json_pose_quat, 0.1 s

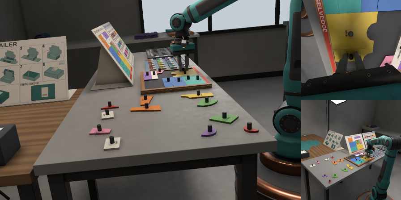R 525 -192 34, 0 0 -100, 91 41 0, 22. Camera 378 1248 331, 21 -93 -30, -98 -19 -9
{"arm": {"position": [0.525, -0.192, 0.034], "rotation": [0.002, 0.544, 0.839, 0.000], "gripper": 0.022}}

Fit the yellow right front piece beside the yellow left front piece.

{"arm": {"position": [0.525, -0.191, 0.037]}}
